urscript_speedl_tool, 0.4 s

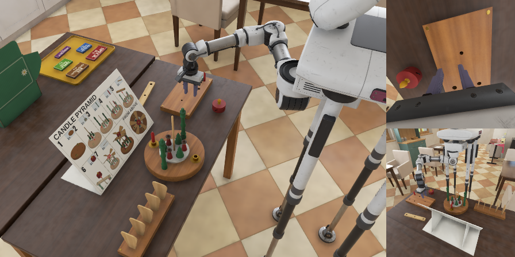R -10 1078 1227, 0 100 -1, -92 0 40, 36. Base. Camera 1146, 0 73 68, 100 0 0

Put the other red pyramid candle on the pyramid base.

speedl(in_tool([-0.234, -0.013, 0.018, 0.00, 0.00, 0.00]), a=5)
rq_move(172)
set_base([0.000, 0.000, 0.000])
